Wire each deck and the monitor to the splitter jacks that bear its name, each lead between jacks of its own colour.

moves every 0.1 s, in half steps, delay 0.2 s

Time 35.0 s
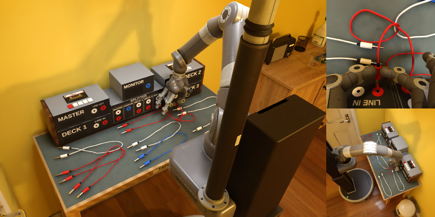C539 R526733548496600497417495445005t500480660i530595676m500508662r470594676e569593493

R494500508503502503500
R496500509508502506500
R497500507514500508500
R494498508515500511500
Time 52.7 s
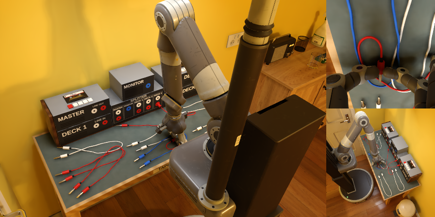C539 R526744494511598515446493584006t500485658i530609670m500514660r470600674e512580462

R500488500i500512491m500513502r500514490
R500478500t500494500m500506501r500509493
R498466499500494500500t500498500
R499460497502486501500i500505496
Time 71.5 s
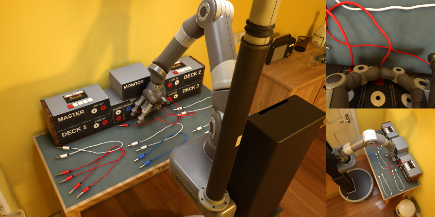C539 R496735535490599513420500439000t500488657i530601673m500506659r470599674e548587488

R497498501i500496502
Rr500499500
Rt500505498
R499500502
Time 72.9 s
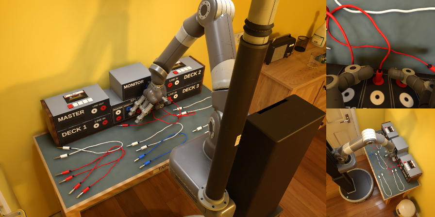C539 R498732534489598514421500439029t500473658i530622659m500526660r470622659e549584485

R556478510493472497500i500503497
R570488520491464496500i500503497r500501499
R582494527491456496500i500503497
R590496528490450494500i500503497
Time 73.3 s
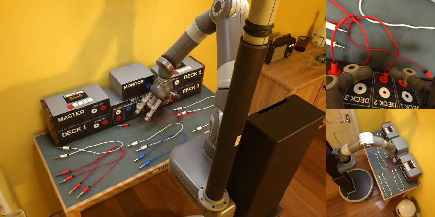C539 R509727535489599507435499424031t500472658i530620661m500526660r470624657e564584485

R594498530490448492500i500503497
R590502528490448492500
R581508524492454493500i500506494
R569512522495462491500
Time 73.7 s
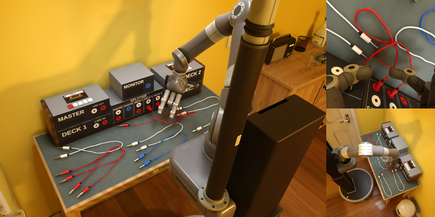C539 R530726541494600497469495405031t500472658i530617663m500526660r470625657e580590488

R548518515497474492500
R529522510500484496500
R514516503501492498500
hold
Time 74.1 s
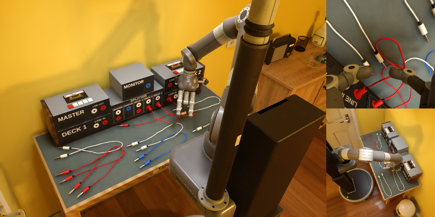C539 R541730544499600493490493401031t500472658i530619662m500526660r470625657e584594490

hold
R498500499
R502502501500498500500t500504500m500496500
R513506505500492500500t500502499i500505495m500497499r500499501
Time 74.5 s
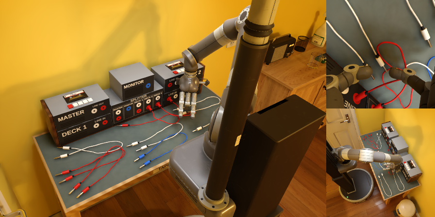C539 R542731545499600493491493401031t500472658i530619662m500526660r470625657e584595490

R523514512500486500500t500503500i500506495m500497500r500500501
R532520517498480499500t500501499i500505495m500498499r500499501
R539524520500478500500t500501500i500506495m500499500r500501500
R541524521500476500500i500502498m500497499r500499501
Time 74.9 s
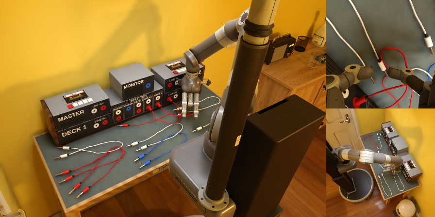C539 R546733547500600492502492400026t500474658i530622660m500523660r470625657e587598492

R540526519500476500500t500499500i500502498m500500501r500502498
R528536516501482498500t500501500
R514546508501490498500m500501501
R494534498t500501500
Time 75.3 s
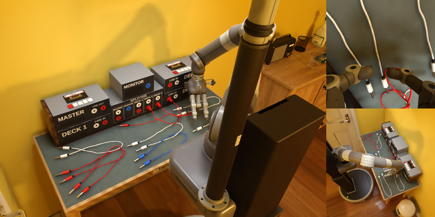C539 R555740551502600492518492402024t500474658i530624657m500522660r470624658e590604494

R479514489502500501500
R470504483r500503497e493498501
R470502483e493498501
R471500486
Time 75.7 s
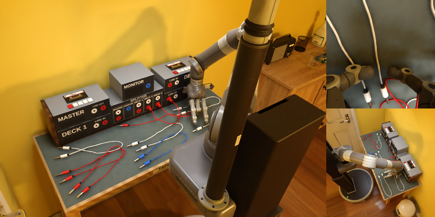C539 R552745550502600493520493402024t500475658i530625657m500522660r470623659e589606496

R471498486
R474500485
R477500488
R482502491
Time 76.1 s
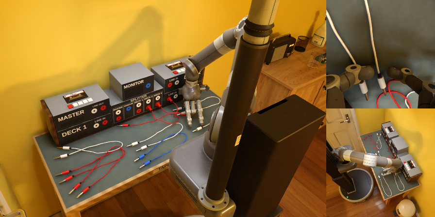C539 R545745546502600493520493402024t500475658i530625657m500522660r470622659e586605496

R484502491
hold
hold
R500500500
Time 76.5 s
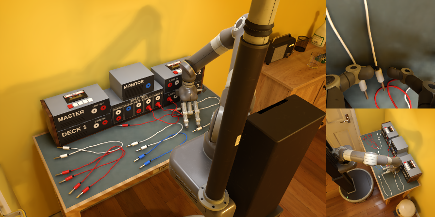C539 R542745544502600493520493402024t500475658i530625657m500522660r470622659e584605497

hold
Rt500504500m500496500r500502498
Rt500505500m500495500
Rm500495500
